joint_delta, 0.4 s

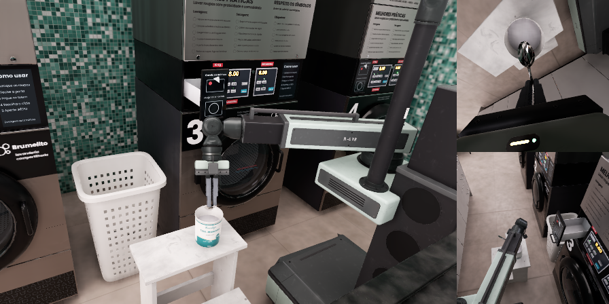R joints -63 112 26 -92 -94, 229 607 717, -41 17 -90, -38 -93 0, 7. Torso joints 446. Camera -522 1054 1331, 75 -50 -43, -52 -85 8

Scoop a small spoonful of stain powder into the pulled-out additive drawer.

R567508652445457494
